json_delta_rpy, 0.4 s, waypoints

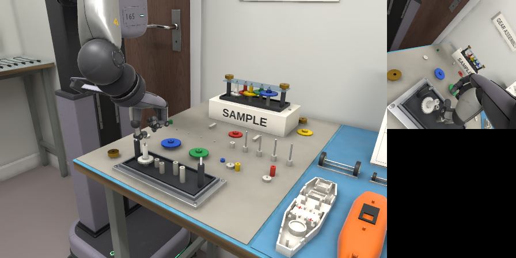R 410 -247 79, 0 6 -100, -1 100 6, 8, tips 15 25 90, 15 54 91, 6 37 61, -8 34 55. Base. Camera 822 -649 342, -55 73 -40, 80 60 0

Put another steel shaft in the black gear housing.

{"arm": {"position": {"x": 77.6, "y": 118.2, "z": 13.3}, "rotation": {"roll": -2.1, "pitch": 0.0, "yaw": 3.0}, "grip": 0.09, "thumb": {"thumb_x": 0.0, "thumb_y": 2.4, "thumb_z": -0.1}, "index": {"index_x": 0.1, "index_y": -1.9, "index_z": 0.1}, "middle": {"middle_x": -0.5, "middle_y": 0.0, "middle_z": 0.3}, "ring": {"ring_x": 0.0, "ring_y": -0.1, "ring_z": -0.3}}, "base": {"forward": -0.2, "left": 0.0, "turn_left": 0.0}}
